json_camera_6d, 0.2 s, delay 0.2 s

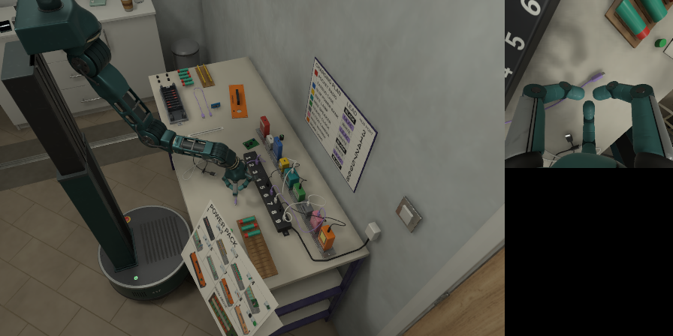R -68 99 1539, -2 76 64, -89 28 -36, 15, tips 0 -16 136, 14 8 136, -14 8 136. Base. Camera 1298, 1 -64 -77
{"arm": {"position": [-0.068, 0.099, 1.539], "rotation": [0.457, 0.581, -0.673, -0.889, 0.280, -0.362], "gripper": 0.015, "thumb": [0.000, -0.016, 0.136], "index": [0.014, 0.008, 0.136], "middle": [-0.014, 0.008, 0.136]}, "base": [0.000, 0.000, 0.000]}

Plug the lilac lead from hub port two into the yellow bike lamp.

{"arm": {"position": [-0.070, 0.124, 1.550], "rotation": [0.480, 0.437, -0.761, -0.877, 0.220, -0.427], "gripper": 0.016, "thumb": [0.000, -0.016, 0.137], "index": [0.014, 0.008, 0.136], "middle": [-0.015, 0.009, 0.137]}, "base": [0.000, 0.000, 0.000]}
